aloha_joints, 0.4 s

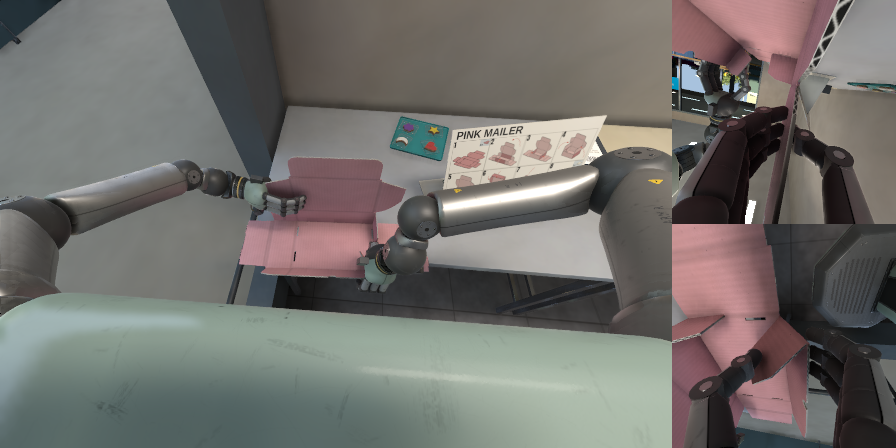R joints 73 31 -110 127 -63 -40 -3, 337 -66 60, 17 18 -97, -98 -1 -18, 50, tips 0 -35 145, 23 33 147, 0 33 147, -23 33 146. L joints 49 52 -82 78 -29 57 -52, 500 133 131, -5 -98 -18, 99 -3 -14, 0, tips 0 9 144, 23 -3 144, 0 -6 147, -23 -8 147. Torso joints 798. Base. Head 4 62. Camera 116 5 726, 47 3 -88, 7 -100 0
[0.861, 0.900, -1.430, 1.355, -0.505, 1.000, -0.913, 0.00, 0.000, 0.009, 0.144, 0.023, -0.003, 0.144, 0.000, -0.006, 0.147, -0.023, -0.008, 0.147, 1.272, 0.542, -1.925, 2.222, -1.101, -0.691, -0.054, 0.40, 0.000, -0.035, 0.145, 0.023, 0.033, 0.147, 0.000, 0.033, 0.147, -0.023, 0.033, 0.146, 0.798, 0.000, 0.000, 0.000, 0.074, 1.081]

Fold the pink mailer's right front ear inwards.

[0.853, 0.891, -1.445, 1.333, -0.514, 0.992, -0.911, 0.00, 0.000, -0.015, 0.129, 0.023, 0.005, 0.139, 0.000, 0.009, 0.140, -0.023, 0.009, 0.139, 1.311, 0.627, -1.898, 2.202, -1.075, -0.611, -0.159, 0.40, 0.000, -0.035, 0.144, 0.023, 0.034, 0.147, 0.000, 0.033, 0.147, -0.023, 0.033, 0.146, 0.797, 0.000, 0.000, 0.000, 0.075, 1.080]
